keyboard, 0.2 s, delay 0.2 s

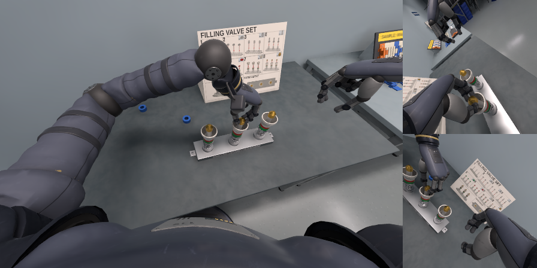R 352 263 277, 1 100 0, -47 0 88, 28, tips 15 25 125, 23 68 126, 6 68 126, -10 40 66, -21 39 59. L 128 344 286, 0 100 0, -97 0 -24, 12, tips 21 -35 123, 23 -64 125, 5 -60 124, -10 -42 57, -22 -41 52. Base. Camera 504, 0 83 55, 100 0 0

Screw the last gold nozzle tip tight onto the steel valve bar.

R> x1 L> a1 e8 x12 thumb -2 0 0 ring -1 -1 -1 little 0 -1 -1
